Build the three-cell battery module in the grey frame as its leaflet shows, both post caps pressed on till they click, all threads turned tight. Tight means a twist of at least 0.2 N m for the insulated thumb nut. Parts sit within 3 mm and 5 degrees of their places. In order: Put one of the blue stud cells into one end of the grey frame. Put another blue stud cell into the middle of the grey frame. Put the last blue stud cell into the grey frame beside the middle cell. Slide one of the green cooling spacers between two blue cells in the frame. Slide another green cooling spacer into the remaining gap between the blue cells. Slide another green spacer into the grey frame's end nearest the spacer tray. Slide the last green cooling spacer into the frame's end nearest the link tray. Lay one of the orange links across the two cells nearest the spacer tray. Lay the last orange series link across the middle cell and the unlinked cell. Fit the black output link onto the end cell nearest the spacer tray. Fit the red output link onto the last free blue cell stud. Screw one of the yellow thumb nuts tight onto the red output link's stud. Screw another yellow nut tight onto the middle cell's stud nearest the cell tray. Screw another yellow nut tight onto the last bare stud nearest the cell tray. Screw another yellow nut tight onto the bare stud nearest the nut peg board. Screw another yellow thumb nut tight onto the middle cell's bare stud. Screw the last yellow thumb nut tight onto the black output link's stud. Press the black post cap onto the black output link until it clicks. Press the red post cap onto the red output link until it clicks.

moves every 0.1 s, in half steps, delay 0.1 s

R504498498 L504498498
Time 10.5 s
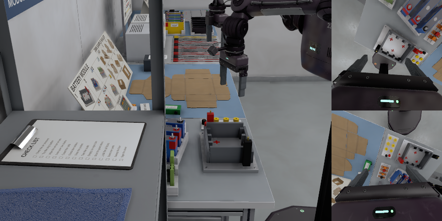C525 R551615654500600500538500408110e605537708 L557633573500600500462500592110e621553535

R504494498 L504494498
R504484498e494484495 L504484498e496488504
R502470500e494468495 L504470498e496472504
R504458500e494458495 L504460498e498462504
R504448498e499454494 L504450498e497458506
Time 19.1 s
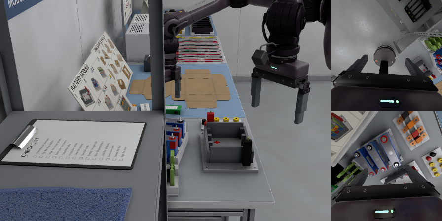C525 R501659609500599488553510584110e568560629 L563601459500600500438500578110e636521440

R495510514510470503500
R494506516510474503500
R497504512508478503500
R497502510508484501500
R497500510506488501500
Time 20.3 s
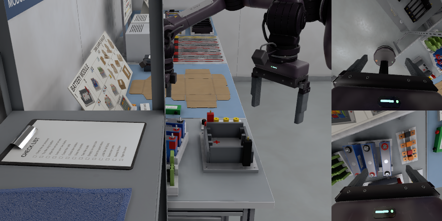C525 R498662614500600500523500597110e565561626 L563601459500600500438500578110e636521440

hold
hold
hold
R504498496500500502460
R505502494500500502460
R504508496500502500460
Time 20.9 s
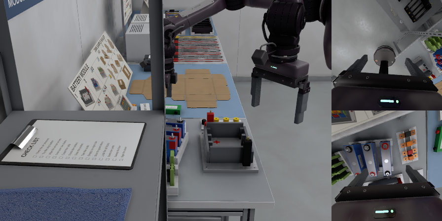C525 R499662614500600500524500597110e565561627 L563601459500600500438500578110e636521440

R504514498
R504522498
R504528498500500502460
R504528500500500502467
R504528500
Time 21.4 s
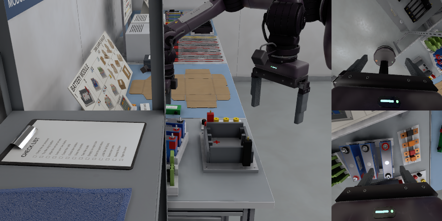C525 R499669613500600500524500597067e564562625 L563601459500600500438500578110e636521440

R502528498
R502530498
R504530498
R504528502
R504528500
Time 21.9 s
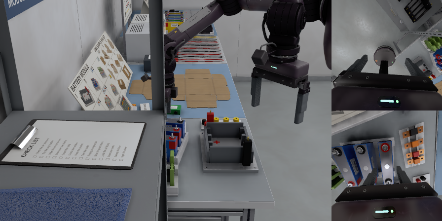C525 R499678613500600500524500597056e561564622 L563601459500600500438500578110e636521440

R504528498
R504530500
R502528500
R504522498
R504516498
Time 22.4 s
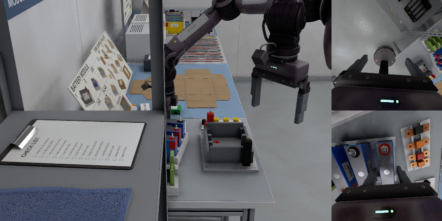C525 R498686613500600500524500597056e558567618 L563601459500600500438500578110e636521440

R504510500
hold
hold
R504498500500500500474
hold
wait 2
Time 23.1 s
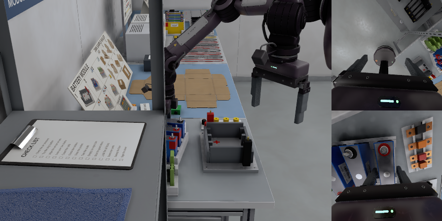C525 R499689614500600500524500597056e557569617 L563601459500600500438500578110e636521440

hold
hold
R502498498
hold
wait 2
R502492498
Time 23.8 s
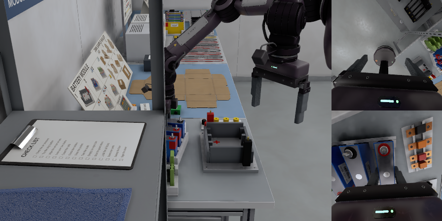C525 R499689614500600500524500597040e557569617 L563601459500600500438500578110e636521440

R502482498
R504458498
R506430501
R518410498500498500500
R535414495
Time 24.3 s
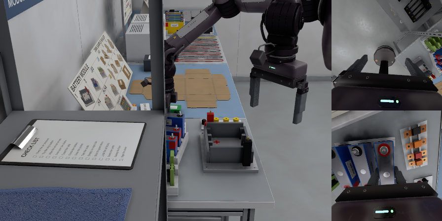C525 R499680614500600500524500597040e559566621 L562601459500600500438500578110e636521440

R563438490498494498500
R590464487498490496500
R608480484498490496500
R622488484498488496500e561484538
R630492483499486494500e567486537
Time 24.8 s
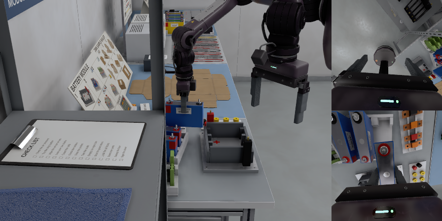C525 R521669611502600500516500599040e574557634 L563601459500600500438500578110e636521440

R629492480499488494500
R624492484499488494500
R610492485499488494500
R586492488498492496500
R557492492500494498500
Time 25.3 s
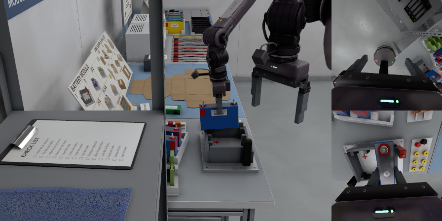C525 R553669606507600500504500600040e592551642 L563601459500600500438500578110e636522440

R531492495500496498500
R514492497
hold
R504492500
hold
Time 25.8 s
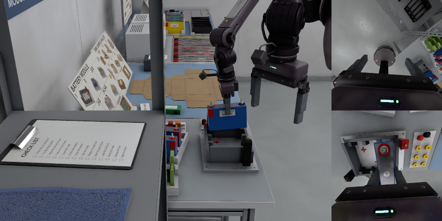C525 R559669606508600500502500600040e595549642 L563601459500600500438500578110e635522440

hold
R504500500
R502508500e492510499
R502512500
R500510500500502500500
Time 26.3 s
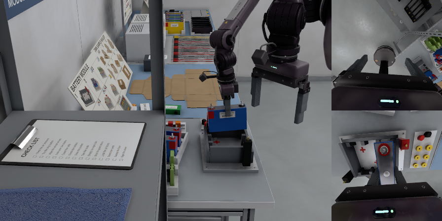C525 R559672606508600500502500600040e593551642 L563601459500600500438500578110e636522440

R500506500
R498502498
R496496498500500502500
R498494498500500504500
R504498498499500506500
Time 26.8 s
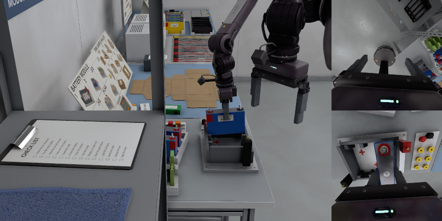C525 R557675606507600500503500600040e591552641 L563601459500600500438500578110e636522440

R506504499501498510500
R508506499501498510500
R508506499499500510500
R506510499
R506516499
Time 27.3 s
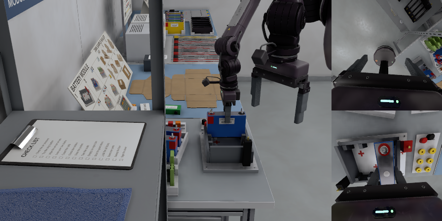C525 R559679606499600500503500600040e592551642 L563601459500600500438500578110e635522441

R506522499
R506524499
R504518498
R504508498
R504502498
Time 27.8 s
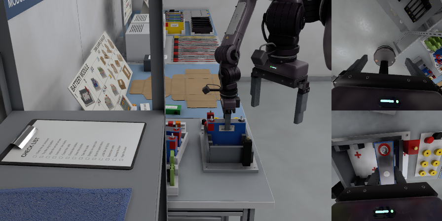C525 R559686606500600500503500600040e585554639 L563601459500600500438500578110e636522440

R504498498e485500492
hold
hold
hold
hold
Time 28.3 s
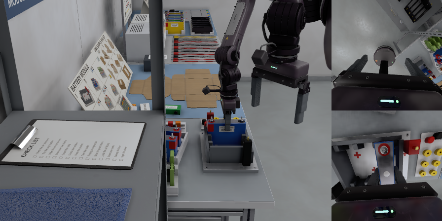C525 R559686606500600500503500600040e584553639 L563601459500600500438500578110e635522441

R504506498500500500510
R504506498500500500507
hold
hold
hold
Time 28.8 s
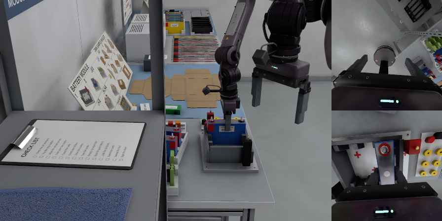C525 R559687605500600500503500600050e584553639 L563601459500600500438500578110e635522441

hold
R504494502
R504490500
R504482500
R500462500
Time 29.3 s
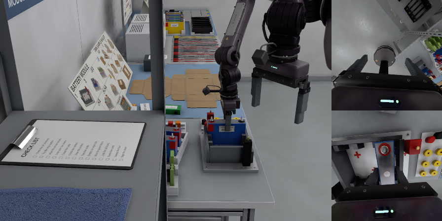C525 R559686606500600500503500600047e585553639 L563601459500600500438500578110e635522440

R494442499
R476430496500502500500e541488514
R455428492500504500500e523496508
R425444489500508500500e480510494
R399466486500510500509e447524483
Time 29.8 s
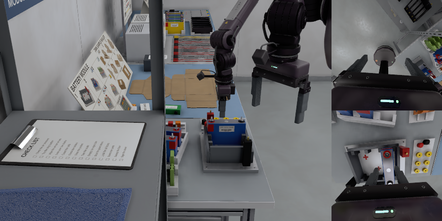C525 R551670605499600500505500600047e593549642 L563601459500600500438500578110e635521441

R383484481500512500500e426534473
R379494480500512498500e417536464
R377498482500512500500
R381498482502512500500
R387496483502510502500
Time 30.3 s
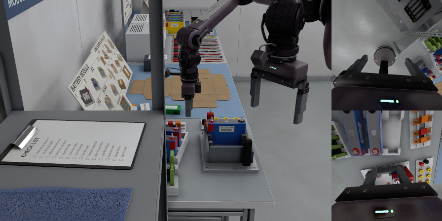C525 R517667600500600500517500599056e575557634 L563602459500600500438500578110e635522441

R399496484500510502500
R421496488500508502500
R447496491
R474498495502502500500
R494498499
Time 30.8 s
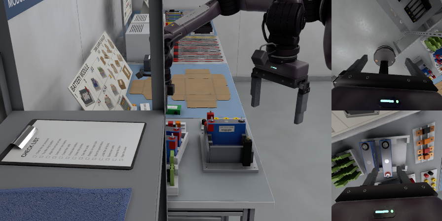C525 R494667596500600500524500597056e558564619 L563601459500600500438500578110e636521440

hold
R504498502500500502500
R504498500
hold
hold
